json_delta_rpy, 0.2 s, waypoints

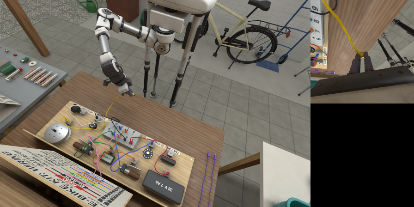R 601 -38 983, -24 29 -93, -78 -62 1, 12. Base. Camera 1041 255 1658, -54 -16 -83, -41 91 9

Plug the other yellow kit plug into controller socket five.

{"arm": {"position": {"x": 35.6, "y": -6.0, "z": 40.0}, "rotation": {"roll": -9.3, "pitch": -7.6, "yaw": -7.4}, "grip": 0.00}, "base": {"forward": -0.6, "left": -0.4, "turn_left": 0.0}}
